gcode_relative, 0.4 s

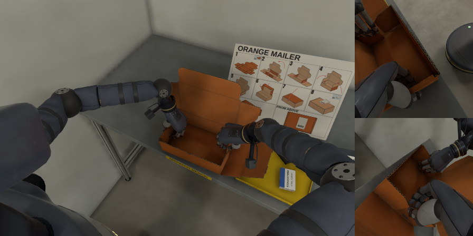R 577 -98 920, 23 4 -97, -13 99 1, 3, tips 16 40 122, 20 60 125, 4 56 123, -13 55 122, -28 58 109. L 538 135 889, -11 36 -93, -3 93 37, 5, tips 17 -35 124, 20 -54 122, 3 -57 124, -12 -55 120, -27 -55 109. Base. Camera 111 -223 1675, 51 37 -78, 51 -86 -7

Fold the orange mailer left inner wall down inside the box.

T1 G91 G1 X-29.4 Y-4.5 Z3.8 A-1.6 B11.3 C-3.3 S13.1
T1 M100 (thumb) -1.3 -0.7 0.9
T1 M100 (index) 0.5 -2.5 0.0
T1 M100 (middle) 0.5 1.0 1.4
T1 M100 (ring) 0.0 2.4 -0.2
T1 M100 (little) 1.0 0.1 0.1
T2 G91 G1 X0.0 Y0.0 Z0.0 A0.0 B0.0 C0.0 S0.5
